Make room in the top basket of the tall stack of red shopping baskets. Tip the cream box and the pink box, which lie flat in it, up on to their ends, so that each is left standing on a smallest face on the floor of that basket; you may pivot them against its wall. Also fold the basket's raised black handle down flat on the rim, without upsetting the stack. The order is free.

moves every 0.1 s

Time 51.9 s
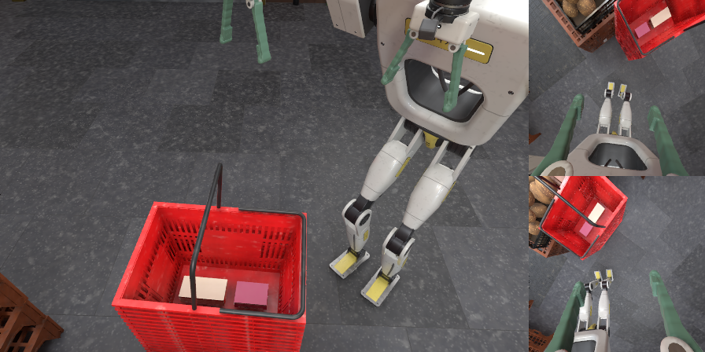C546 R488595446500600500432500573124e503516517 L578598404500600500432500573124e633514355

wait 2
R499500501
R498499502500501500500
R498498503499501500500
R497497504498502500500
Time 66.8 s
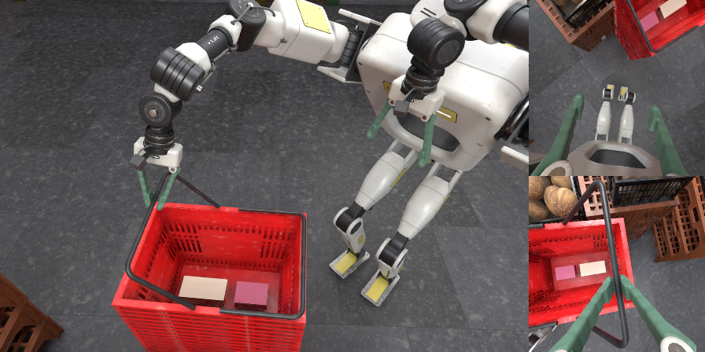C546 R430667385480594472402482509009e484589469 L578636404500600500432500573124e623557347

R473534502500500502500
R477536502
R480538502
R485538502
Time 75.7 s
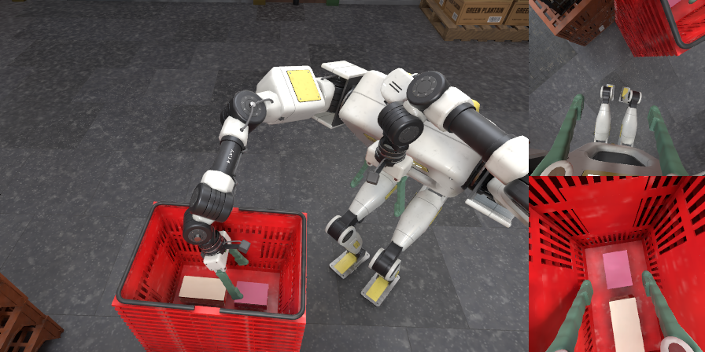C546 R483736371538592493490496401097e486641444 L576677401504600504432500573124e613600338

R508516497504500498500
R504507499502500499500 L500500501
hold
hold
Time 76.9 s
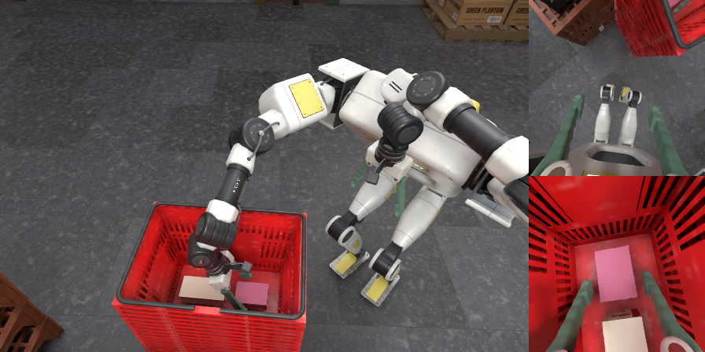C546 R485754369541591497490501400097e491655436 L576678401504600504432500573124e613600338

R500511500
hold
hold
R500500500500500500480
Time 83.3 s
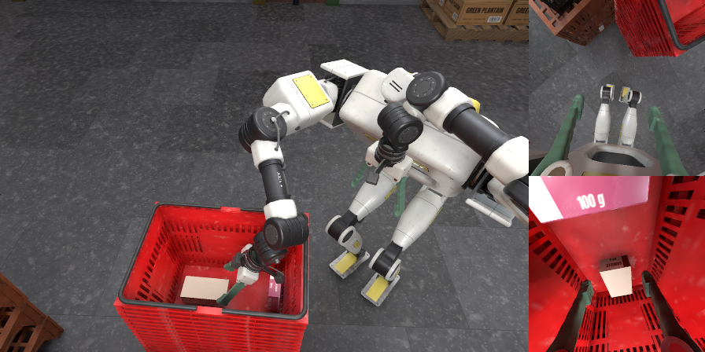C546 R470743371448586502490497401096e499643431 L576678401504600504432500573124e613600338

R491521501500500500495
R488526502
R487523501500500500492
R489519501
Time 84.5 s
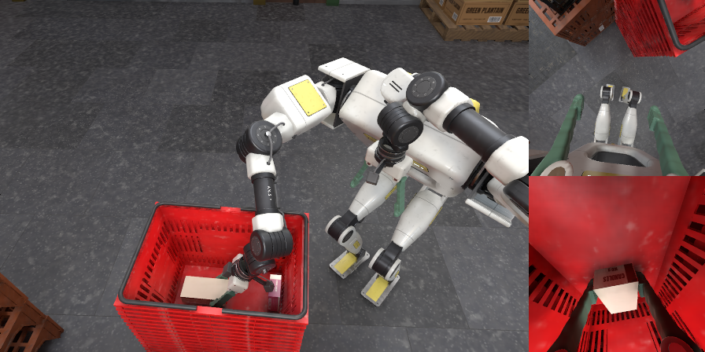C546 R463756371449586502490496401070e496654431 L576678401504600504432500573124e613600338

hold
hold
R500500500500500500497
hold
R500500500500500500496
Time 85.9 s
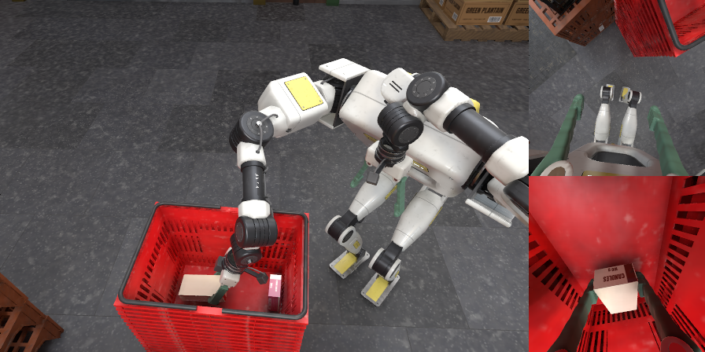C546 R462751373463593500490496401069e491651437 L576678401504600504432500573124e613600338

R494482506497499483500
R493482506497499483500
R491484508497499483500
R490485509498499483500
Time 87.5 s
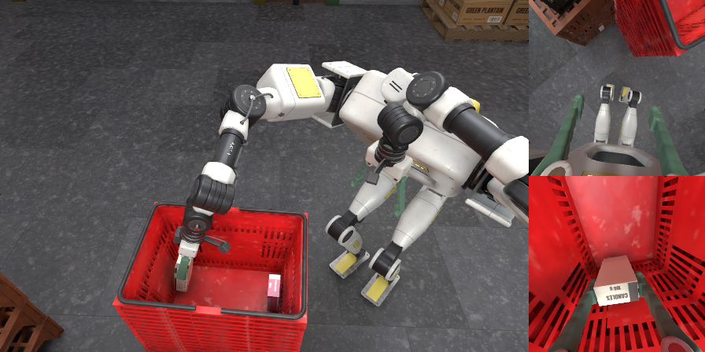C546 R438730381467594501490498401069e485637447 L576678401504600504432500573124e613600338

R483504502504500517500
R486505501504500515500
R493507501502500509500
R498507501
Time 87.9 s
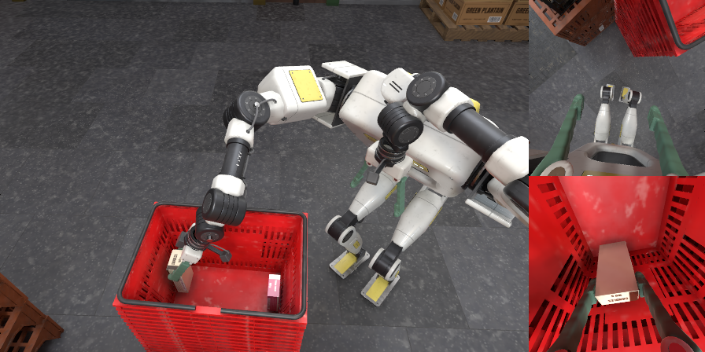C546 R434733382451587505491500400069e487638443 L576678401504600504432500573124e613600338

R500505501
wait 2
R500502500
R500500500500500500500
hold
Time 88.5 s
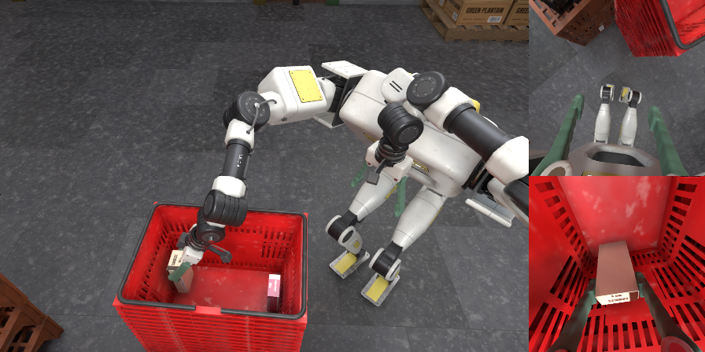C546 R434733382451587505491500400069e487639443 L576678401504600504432500573124e613600338

hold
hold
R500500500500500500527
hold
hold
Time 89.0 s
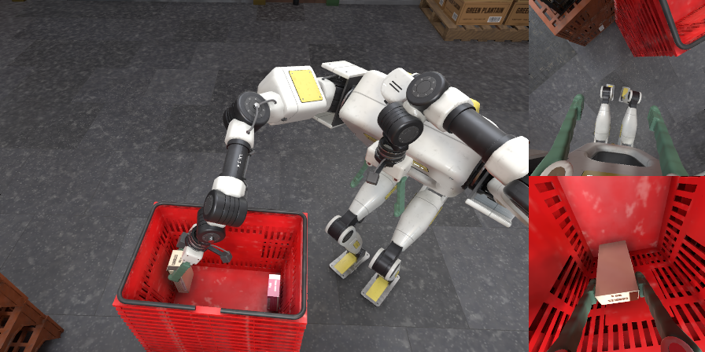C546 R434733382451587505491500400073e487639443 L576678401504600504432500573124e613600338

hold
hold
hold
hold
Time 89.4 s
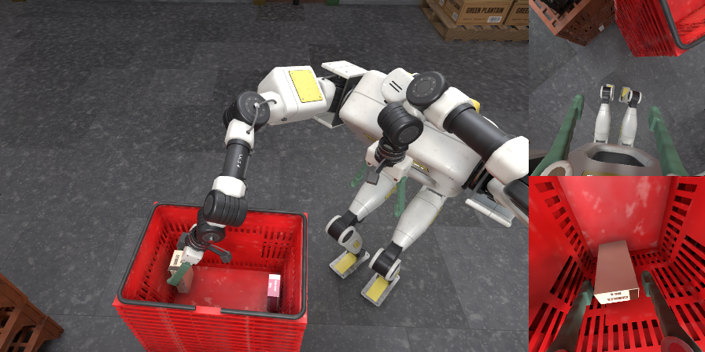C546 R434733382451587505491500400096e487639443 L576678401504600504432500573124e613600338

R509492499499500498500
R521481497498499495503
R529471495498498494500
R534467493497498494504
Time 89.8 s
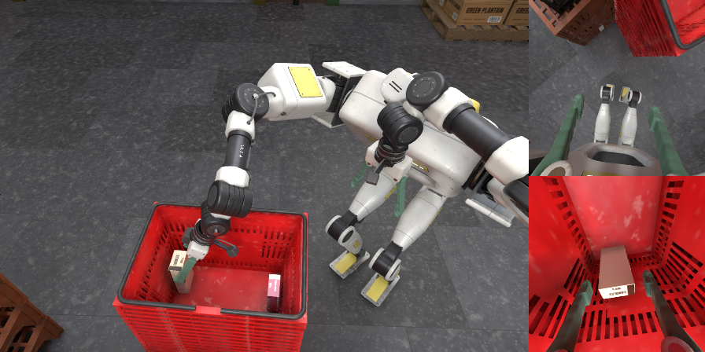C546 R442726381455589502492498400099e487633446 L576678401504600504432500573124e613600338

R535466490497498492500e506473507
R533465487497498491500e512469504
R533464484496498491500e512473503
R532464484496497490505e509480503
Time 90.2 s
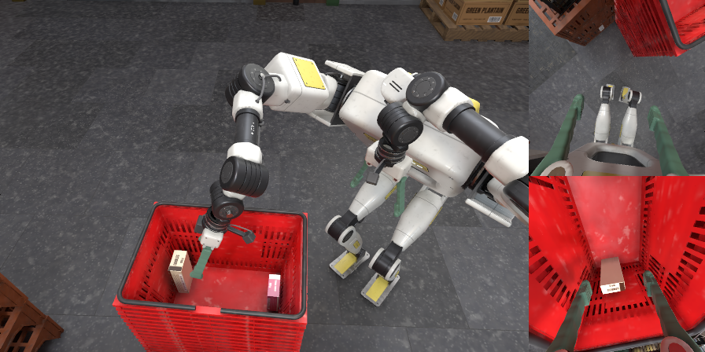C546 R457710375466594495495493400102e491621448 L576678401504600504432500573124e613600338

R528461486496497490500e508482504
R524458489496497490500e510478506
R520455492495497490500e510476508
R516453495495497490503
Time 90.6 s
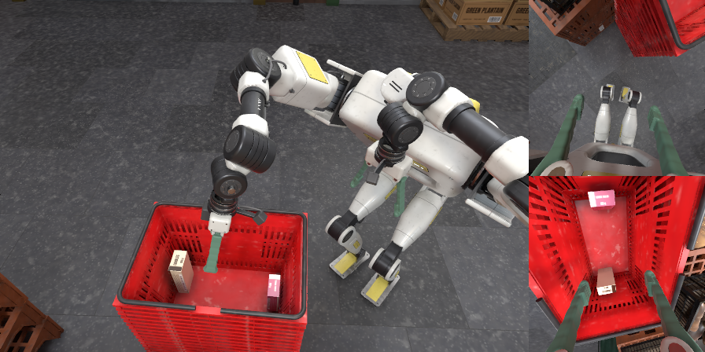C546 R468692370480597488498487401107e495611451 L576678401504600504432500573124e613600338

R510463498497498492500
R506476499498498495500e509486503
R503489499e508489501
R501496500500500499500
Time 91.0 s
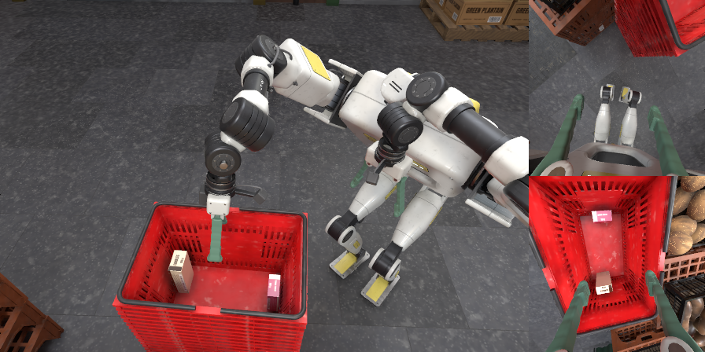C546 R471680370488598484500484401110e498605453 L576678401504600504432500573124e613600338

hold
R499500500
hold
hold
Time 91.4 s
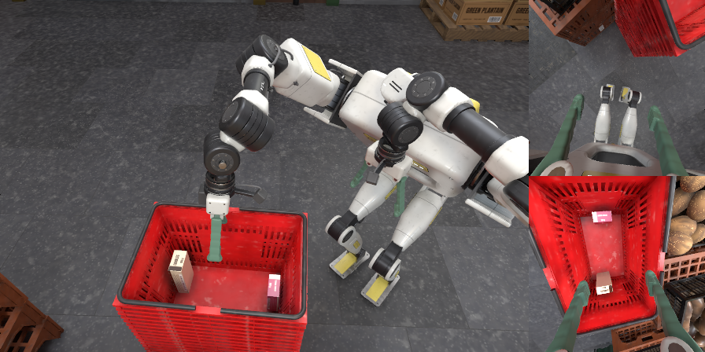C546 R471680370489598484499484401110e498605453 L576678401504600504432500573124e613600338

hold
hold
hold
hold
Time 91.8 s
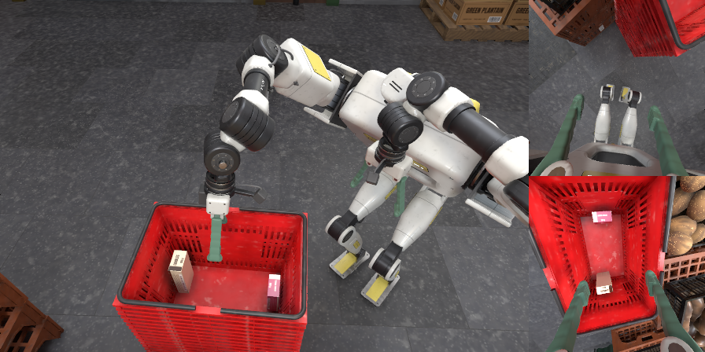C546 R471680370489598484499484401110e498605453 L576678401504600504432500573124e613600338

hold
hold
hold
hold
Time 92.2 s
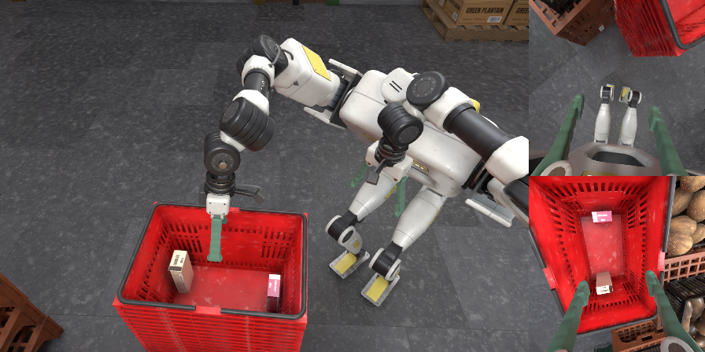C546 R471680370489598484499484401110e498605453 L576678401504600504432500573124e613600338

done
